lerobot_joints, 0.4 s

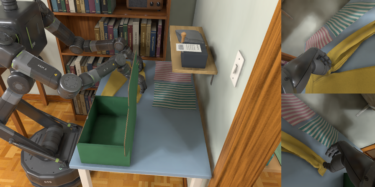R joints 58 11 -67 71 20 -73 64, 603 -35 824, 3 0 -100, 99 -12 3, 24, tips 15 27 125, 21 67 126, 4 66 125, -12 67 122, -28 69 110. L joints 31 18 -17 78 20 -63 7, 593 234 777, 3 -1 -100, -99 11 -3, 0, tips 15 -46 122, 21 -57 125, 4 -57 124, -12 -54 122, -27 -56 109. Torso joints 310. Base. Camera 605 -1078 1623, 1 78 -62, 100 0 1
{"right_j1.pos": 58.0, "right_j2.pos": 11.0, "right_j3.pos": -66.7, "right_j4.pos": 71.1, "right_j5.pos": 20.0, "right_j6.pos": -73.1, "right_j7.pos": 63.6, "right_grip.pos": 25, "right_thumb_x.pos": 14.5, "right_thumb_y.pos": 27.1, "right_thumb_z.pos": 124.6, "right_index_x.pos": 21.1, "right_index_y.pos": 66.7, "right_index_z.pos": 125.6, "right_middle_x.pos": 4.0, "right_middle_y.pos": 66.3, "right_middle_z.pos": 125.0, "right_ring_x.pos": -12.4, "right_ring_y.pos": 67.2, "right_ring_z.pos": 121.9, "right_little_x.pos": -27.6, "right_little_y.pos": 69.5, "right_little_z.pos": 109.7, "left_j1.pos": 31.1, "left_j2.pos": 18.0, "left_j3.pos": -17.5, "left_j4.pos": 77.7, "left_j5.pos": 20.2, "left_j6.pos": -63.0, "left_j7.pos": 6.9, "left_grip.pos": 0, "left_thumb_x.pos": 14.9, "left_thumb_y.pos": -45.6, "left_thumb_z.pos": 121.5, "left_index_x.pos": 21.0, "left_index_y.pos": -56.9, "left_index_z.pos": 124.6, "left_middle_x.pos": 4.1, "left_middle_y.pos": -56.5, "left_middle_z.pos": 124.2, "left_ring_x.pos": -12.2, "left_ring_y.pos": -54.0, "left_ring_z.pos": 121.8, "left_little_x.pos": -27.5, "left_little_y.pos": -55.8, "left_little_z.pos": 109.3, "t1.pos": 309.7, "forward.pos": 0.0, "left.pos": 0.0, "turn_left.pos": 0.0}

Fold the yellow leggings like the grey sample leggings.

{"right_j1.pos": 58.0, "right_j2.pos": 11.0, "right_j3.pos": -66.7, "right_j4.pos": 71.1, "right_j5.pos": 20.0, "right_j6.pos": -73.1, "right_j7.pos": 63.6, "right_grip.pos": 26, "right_thumb_x.pos": 14.6, "right_thumb_y.pos": 26.7, "right_thumb_z.pos": 124.7, "right_index_x.pos": 21.2, "right_index_y.pos": 66.5, "right_index_z.pos": 125.4, "right_middle_x.pos": 4.0, "right_middle_y.pos": 66.5, "right_middle_z.pos": 125.0, "right_ring_x.pos": -12.4, "right_ring_y.pos": 67.3, "right_ring_z.pos": 121.9, "right_little_x.pos": -27.6, "right_little_y.pos": 69.7, "right_little_z.pos": 109.7, "left_j1.pos": 31.4, "left_j2.pos": 18.2, "left_j3.pos": -17.4, "left_j4.pos": 78.6, "left_j5.pos": 20.4, "left_j6.pos": -64.1, "left_j7.pos": 7.1, "left_grip.pos": 25, "left_thumb_x.pos": 14.9, "left_thumb_y.pos": -26.9, "left_thumb_z.pos": 124.0, "left_index_x.pos": 21.0, "left_index_y.pos": -64.9, "left_index_z.pos": 125.6, "left_middle_x.pos": 4.1, "left_middle_y.pos": -66.2, "left_middle_z.pos": 125.2, "left_ring_x.pos": -12.2, "left_ring_y.pos": -67.2, "left_ring_z.pos": 121.8, "left_little_x.pos": -27.7, "left_little_y.pos": -67.6, "left_little_z.pos": 109.3, "t1.pos": 309.7, "forward.pos": 0.0, "left.pos": 0.0, "turn_left.pos": 0.0}
